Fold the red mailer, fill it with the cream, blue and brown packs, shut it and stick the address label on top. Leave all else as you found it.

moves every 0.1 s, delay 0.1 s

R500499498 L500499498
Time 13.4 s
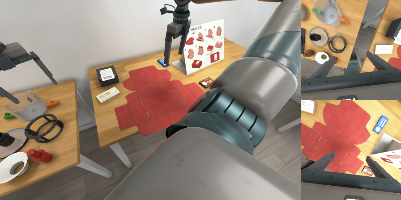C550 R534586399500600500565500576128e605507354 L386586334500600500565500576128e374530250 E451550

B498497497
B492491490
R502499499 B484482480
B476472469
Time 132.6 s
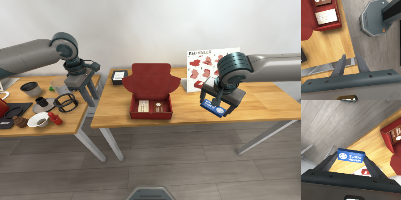C546 R578607343525593525429500570104e643534307 L433605348500600500496500400040e360548305 E500546

R462511524500488500500
R446517535500482500500
R440519538501481500500
R439519537501480500500
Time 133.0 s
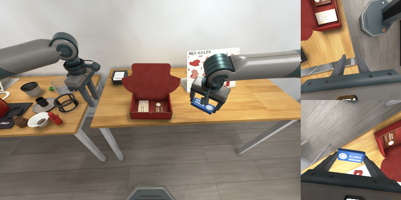C546 R563611352521594528419501558104e632536318 L433605349500600500496500400040e361548305 E500546

R439518536501480501500e455509536
R438517535501480501500e454507533
R437517533501480501500e452508531
R435516529501480501500e451511529
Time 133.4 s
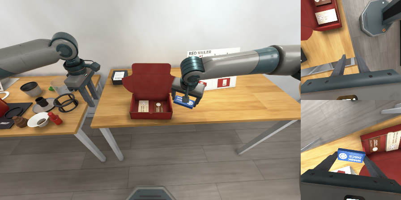C546 R543617364514594532408501539104e616538330 L433604348500600500496500400040e361548305 E500546

R433514526501480501500
R432513523501480501500
R431513520501480501500
R431513519501480500500
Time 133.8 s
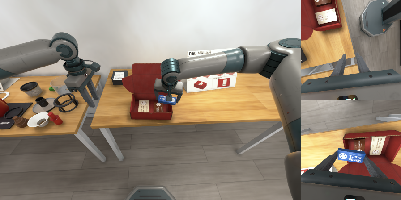C546 R521623372507594535401501517104e599542338 L433605348500600500496500400040e361548305 E500546

R434512518501481501500
R453507513501486501500
R475503506
hold
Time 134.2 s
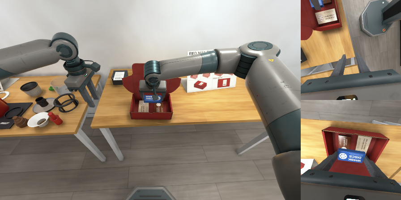C546 R504626377500593536400501500104e586546342 L433605348500600500496500400040e361548305 E500546

hold
R501499499
hold
hold
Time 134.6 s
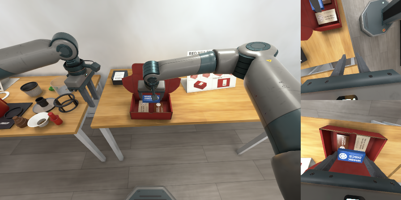C546 R503626377500593536400500499104e586546342 L433605348500600500496500400040e361548305 E500546

R501516500
R501533500
R502548500
R501550500500499500500e495531501
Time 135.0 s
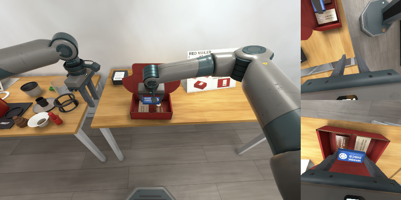C546 R503635377500593536400500499104e585551343 L433605348500600500496500400040e361548305 E500546

R501540499e494523501
R501526498500499500514e497517500
R501513498e498511500
Re499504500
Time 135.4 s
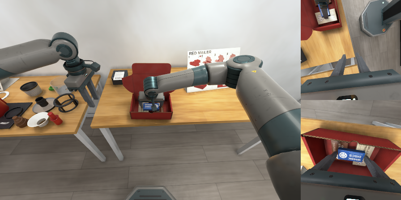C546 R503646377500593536400500498118e584558343 L433605348500600500496500400040e361548305 E500546

hold
hold
hold
R500482499 L507504517500499496500
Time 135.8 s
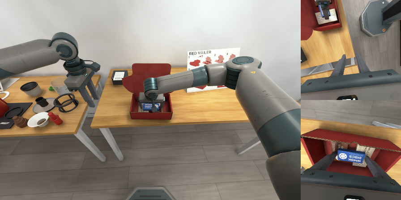C546 R503647377500593536400500498118e584558343 L433605348500600500496500400040e361548305 E500546

R500465500 L514509536500499492500
R500450500500502501500 L519513551500498489500
R500446501498505502495 L521514555500498489500
R498444500495511504500 L521514556500498488500
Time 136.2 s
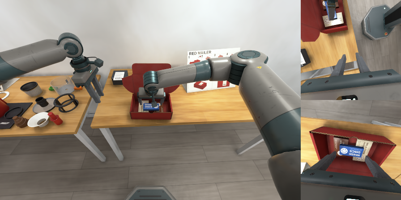C546 R503634378499594535400499500118e585550343 L438609362510599499498499400040e365552310 E500546

R496443499493516507500 L521514556501498488500
R492443496492519508500 L521514557501498488500e525515522
R490445494491520509500 L521514557502498488500e528514524
R488446492491520509495 L521514557501498488500e531513525
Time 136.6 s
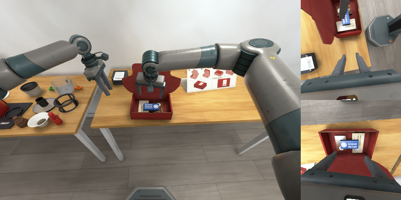C546 R500616377498596527402492520113e585542342 L444614381524597499500499400040e373558317 E500546

R488448491491521509500e493478498 L520514554501498489500
R488447490491521508495 L515509539501498492500
R488447489491521508500
R489448488491520509495
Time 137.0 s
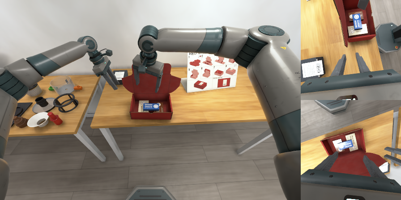C546 R496598374494598518411486544103e583533341 L449617395534594499501498400040e381560323 E500546

R489448488491520509500
R491448490491521509495
R491449491491521509500e496478495 L501499500501500500500
R489450496491521509495
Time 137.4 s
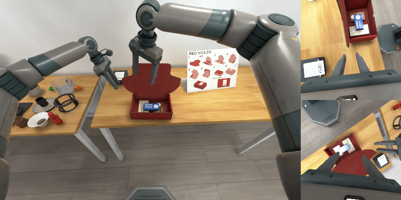C546 R493581371487599510426484565093e582526340 L449617396534594500501500400040e381560323 E500546

R487452504491520509500
R485463520491520509495
R485476535491521509500
R486489547492521509495
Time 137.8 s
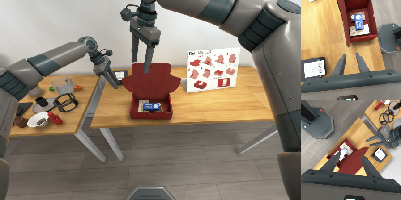C546 R488568376479598504445485582083e577521340 L449617396534594501501500400040e381560323 E500546

R487496552492521509500e470509506
R488499554492521509495e465510506
R489500554492521509500e460510505
R489503553493521509495e456512505
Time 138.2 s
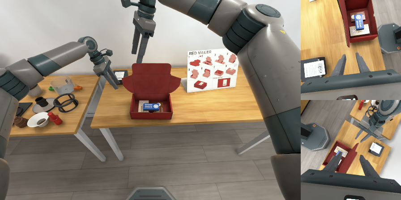C546 R483567393470595499468491594073e567524341 L449617396534594501501500400040e381560323 E500546

R490508551493521509500e452513504
R493521543493521508495
R497531532493520508500
R501528519496515506497
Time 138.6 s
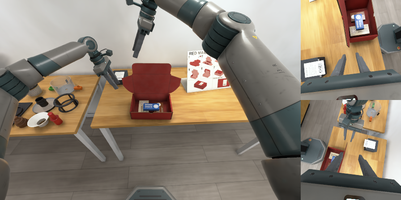C546 R480572408461592498491499600063e555529342 L449617396534594501501500400040e381560323 E500546

hold
R502505502500503501500
hold
hold
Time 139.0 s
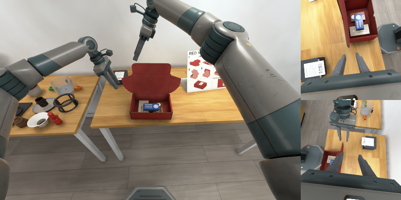C546 R479576411458591499499500600060e555533343 L449617395534594501501500400040e381560323 E500546

R501499498
L507499499
L518499498
L529498498
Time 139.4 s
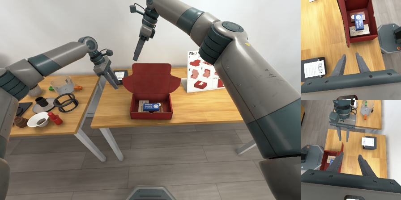C546 R480576411458591499499500600060e556533343 L451617396534594500501500400040e382560323 E500546

L534498498
L530499499
L519499499
hold
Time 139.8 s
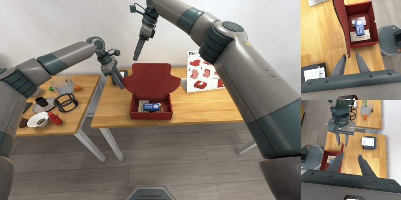C546 R479576411458591499499500600060e555533343 L460617396534594500501500400040e386561327 E500546

hold
L501499498500501499494
hold
L501499499500500500494
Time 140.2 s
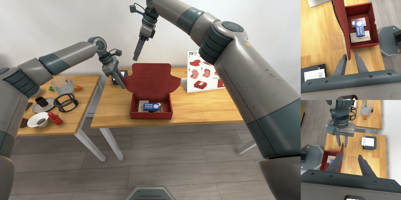C546 R479576411458591499499500600060e556533343 L461617395535594500501500400034e387561327 E500546

hold
L501498499500500500494
L501498499500500500500
L501499499500500500494
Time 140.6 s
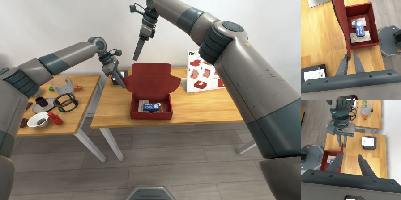C546 R479576411458591499499500600060e556533343 L461617396535594500501500400022e387561327 E500546

hold
L501499498500500500494
hold
L501499498500500500497
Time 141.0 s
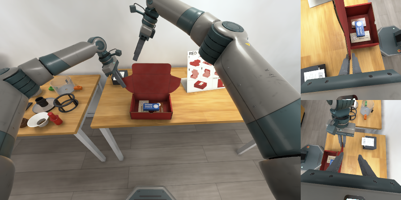C546 R479576411458591499499500600060e556533343 L461617395535594500501500400010e387561327 E500546

L501499499
L501499499500500500497
hold
hold
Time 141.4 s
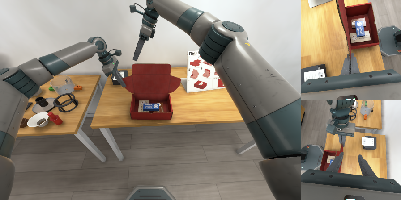C546 R479576411458591499499500600060e556533343 L461617395535594500501500400002e387561327 E500546

L501499499500500500504
R502503492
R503509480
R504514470501500501500
R503514463
R502516462e535510501
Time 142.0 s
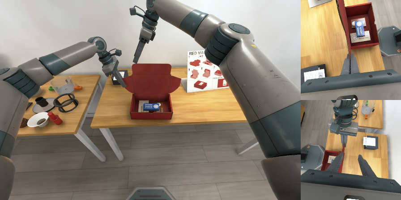C546 R480580406458591500499499600060e567535343 L461617396535594500501500400002e387561327 E500546

R501520464
R501528469
R501536476
R501539483
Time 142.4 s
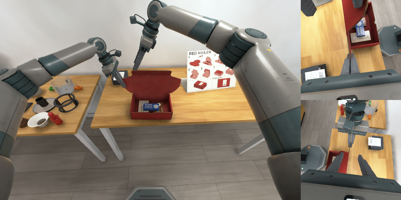C546 R480585395457590500499499600060e577539344 L461617396535594501501501400003e386561327 E500546

R501537487
R501533492500500499494
R501529497
R501526502500499499494e494514502
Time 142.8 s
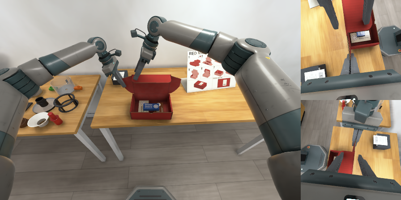C546 R480597391457590500499500600054e579545343 L461617396535594501501500400003e386561327 E500546

R501523507500499500494e493513502
R501518509
R501513509500500500494
R501509507
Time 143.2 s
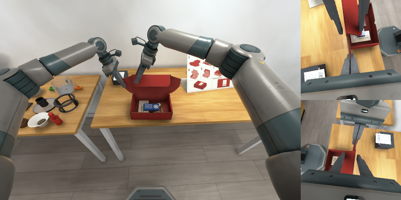C546 R480604393457590499498500600042e578549344 L461618396535594500501500400002e387562327 E500546

R501504504501500499494
hold
R501500501501501500494
hold
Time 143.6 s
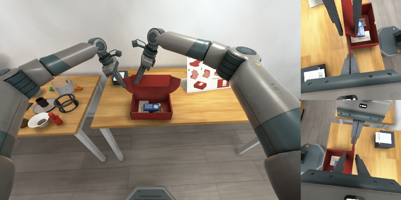C546 R480606394458591499498500600031e577550344 L461618396535594500502500400002e387562327 E500546

R501499500501500500494
R501499500501500500500
R501499501501500500494
hold
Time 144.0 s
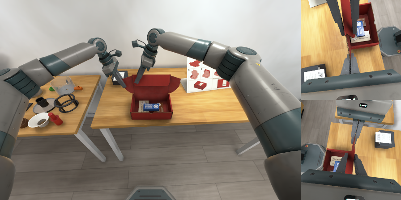C546 R480606394458591499498500600021e577550344 L461618396535594500502500400003e387562327 E500546

R501499501500500500494
hold
R501498499501500500495
hold
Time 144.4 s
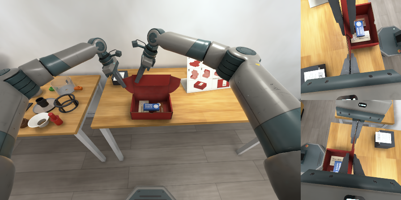C546 R480606395458591499499500600012e577550344 L461618396535594500501500400002e387562327 E500546

hold
R501495497500500500540
R501488495500500500540
R501475489500500500540
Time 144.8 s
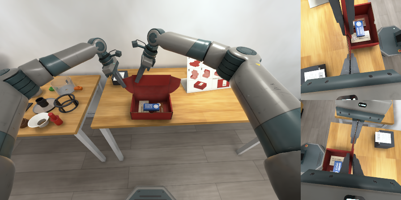C546 R480606394458591499498500600032e577549344 L461618396535594500501500400002e386562327 E500546

R501462482501500500513
R500460480e506476497
R501471485
hold
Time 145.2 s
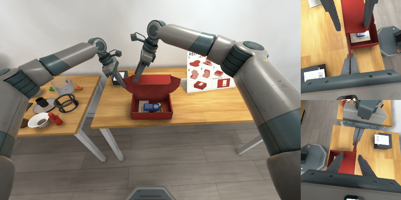C546 R480594390458591500499499600060e580542343 L461618396535594500501500400002e387561327 E500546

hold
hold
hold
hold
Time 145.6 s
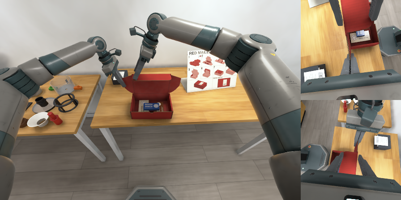C546 R480592389458591500498499600060e580540343 L461617396535594500501500400002e387561327 E500546

hold
hold
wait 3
R516485500
R532474501500500499500
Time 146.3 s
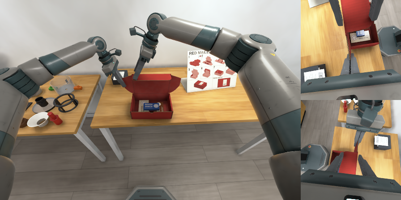C546 R481591389458591500498499600060e581540343 L461617396535594500501500400002e387561327 E500546

R550473502 L502499498
R561483502
R567494503499500499500e545501487
R570498504499500498500e545501485 L501499499
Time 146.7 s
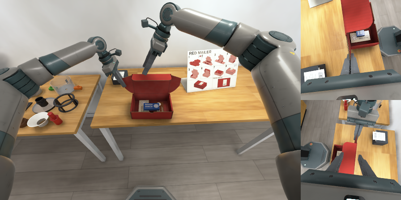C546 R499584390459591500499499600060e594538339 L461617396535594500501500400002e387561327 E500546

R571500504e542502485
R570500503500500498496e540503484
R570500503500500498500
R570500503500500498495
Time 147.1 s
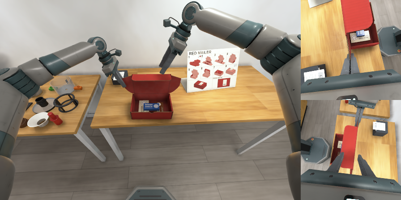C546 R522585392460592500499499600056e609538334 L461617396535594500501500400002e386561327 E500546

R570499503500500498500
R570500504500500498496e531505483
R569502504e530503481
R567507504500500498496
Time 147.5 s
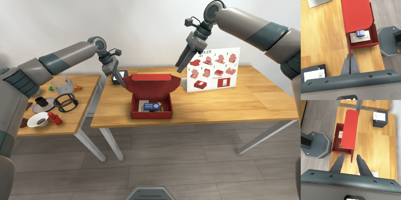C546 R545585394462592500499499600048e621540327 L461617396535594500501500400002e386561327 E500546

R557521503500500498500
R544537504500500498496
R522552503500500498500
R503560503500500498500e498528504
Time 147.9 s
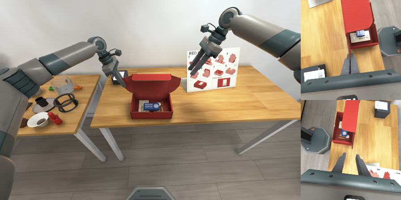C546 R561595396463593500499499600040e628546323 L460617396535594500501500400002e386561327 E500546

R489564502500500498500e492527508
R484562501500500498500
R487545500
hold
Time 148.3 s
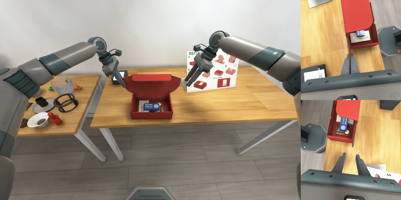C546 R557616397465594499498500600040e626554324 L461617396535594500501500400002e386561327 E500546

hold
hold
hold
R500499499
hold
